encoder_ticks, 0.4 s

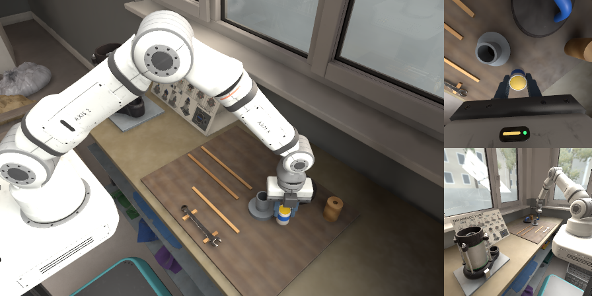R joints 40 48 92 0 39 -85, 516 -376 84, 1 0 -100, 70 -71 1, 34. Torso joints 563. Base. Camera 45 -650 809, 49 55 -68, 74 -67 -1
2498,2599,3098,2051,2489,1086,34,563,0,0,2048

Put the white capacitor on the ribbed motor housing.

2430,2447,3203,2050,2539,1113,29,563,0,0,2048
